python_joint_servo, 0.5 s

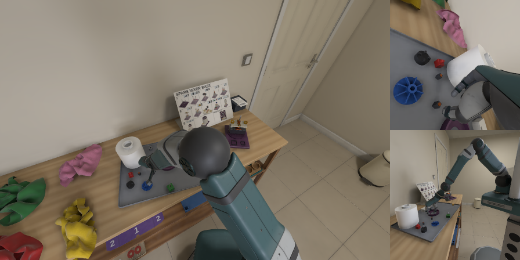R joints -58 40 106 -6 -19, 376 505 67, 20 -4 -98, 30 96 2, 13, tips 15 27 124, 15 67 125, 7 44 75. Torso joints 686. Base. Camera 19 190 780, 69 15 -71, 21 -98 0
arm.servo_j([-1.007, 0.698, 1.855, -0.103, -0.333])
arm.gripper.move(0.013)
arm.move_thumb(0.015, 0.027, 0.124)
arm.move_index(0.015, 0.067, 0.125)
arm.move_middle(0.007, 0.044, 0.075)
torso.move(0.686)
base.move(0.000, 0.000, 0.000)

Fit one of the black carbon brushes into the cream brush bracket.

arm.servo_j([-1.003, 0.794, 1.823, -0.168, -0.316])
arm.move_middle(0.007, 0.043, 0.074)
